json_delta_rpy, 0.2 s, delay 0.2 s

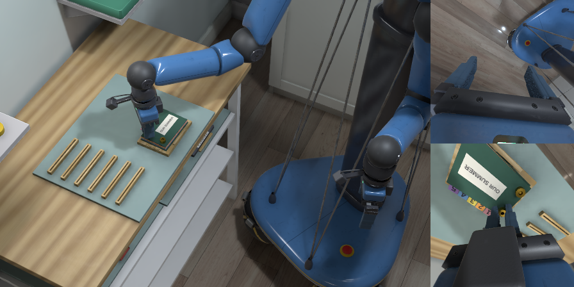R 540 -289 58, 0 0 -100, 31 95 0, 15. L 267 282 105, 3 -1 -100, -69 -72 -1, 94. Base. Camera 1164 850 1607, -38 -50 -78, -80 61 0

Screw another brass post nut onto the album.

{"right": {"rotation": {"roll": 0.0, "pitch": 0.1, "yaw": -17.0}, "grip": 0.01}}
